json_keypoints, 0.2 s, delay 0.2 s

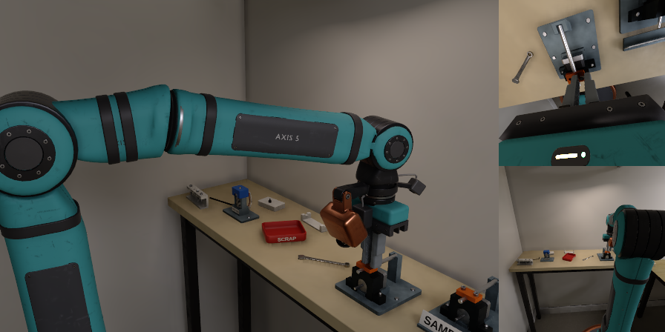R 297 -441 88, 0 0 -100, -76 -65 0, 11. Camera -504 -324 526, 94 13 -31, 13 -99 -1
{"arm": {"points": [297.4, -441.4, 208.4, 309.0, -431.2, 88.4, 285.2, -451.4, 88.5]}}

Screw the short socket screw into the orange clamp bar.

{"arm": {"points": [297.8, -441.5, 208.2, 302.8, -426.8, 88.2, 292.0, -456.1, 88.2]}}
